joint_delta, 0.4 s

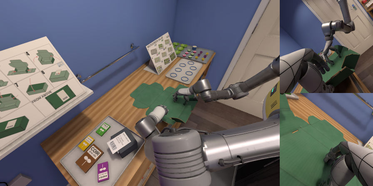R joints 17 14 -49 114 -8 -90 54, 522 -46 19, 1 1 -100, 100 3 1, 53, tips 13 17 134, 25 85 136, 6 86 136, -12 87 132. L joints 78 67 -127 102 30 39 23, 542 198 96, 9 -45 -89, 3 89 -45, 38, tips 14 -23 134, 24 -77 135, 6 -78 135, -11 -78 131. Torso joints 712. Base. Camera 346 639 762, 46 -55 -69, -80 -60 -5

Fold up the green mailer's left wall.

R497502498496498507501498t500502500i500501500m500499500r500500500 L575424487429450485685498t500498500m500500501 B500500500
